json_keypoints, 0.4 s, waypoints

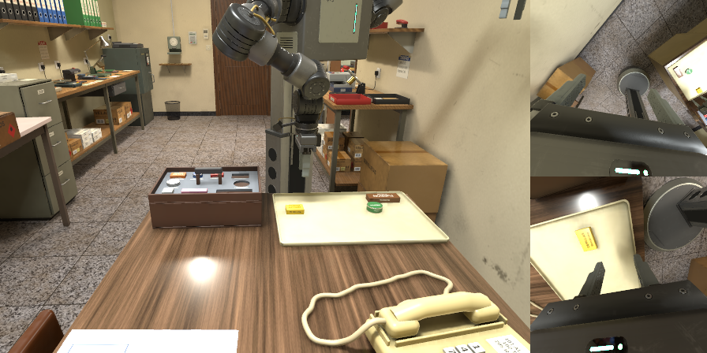R 328 -335 114, 0 0 -100, -83 56 0, 52. L 539 376 566, 0 0 -100, 0 -100 0, 110. Base. Camera 1045 -1031 489, -74 56 -37, 60 80 0
{"right": {"points": [328.4, -335.0, 233.7, 358.1, -355.3, 113.7, 298.5, -314.9, 113.7]}, "left": {"points": [538.9, 376.4, 686.4, 538.8, 311.5, 566.4, 538.8, 441.5, 566.5]}, "base": [0.0, 0.0, 0.000]}

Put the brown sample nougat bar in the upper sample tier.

{"right": {"points": [413.3, -215.6, 197.8, 443.0, -235.9, 77.8, 383.4, -195.6, 77.8]}, "left": {"points": [538.5, 376.7, 686.7, 538.5, 311.7, 566.7, 538.4, 441.7, 566.7]}, "base": [0.0, -0.1, 0.001]}
